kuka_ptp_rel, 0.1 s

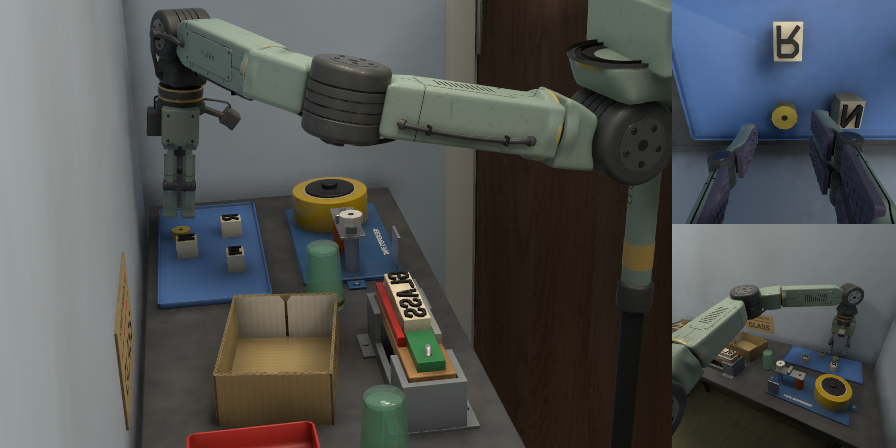R joints -7 104 91 78 82 90 116, 753 -322 66, 10 -1 -99, 11 99 0, 46. Torso joints 587. Base. Camera 881 1225 649, -21 -90 -38, -97 24 -4

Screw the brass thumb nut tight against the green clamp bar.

PTP_REL {A1 -0.07, A2 -0.69, A3 0.59, A4 0.42, A5 0.58, A6 -0.76, A7 -0.28}
